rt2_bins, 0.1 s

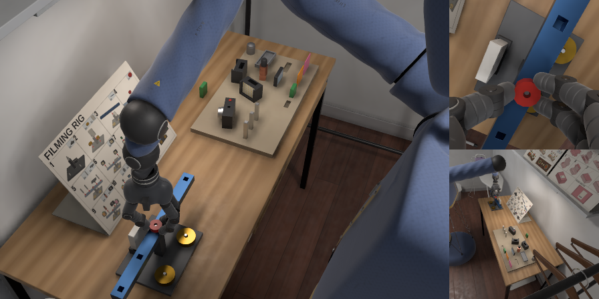R 590 170 146, 0 0 -100, -77 -64 0, 18, tips 0 -20 176, 15 19 177, -15 21 178. Base. Camera 21 590 1156, 43 -52 -73, -77 -64 0

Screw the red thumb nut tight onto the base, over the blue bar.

0 128 128 128 128 128 88 249 128 128 128 128 128 128 128 128 128 128 128 128
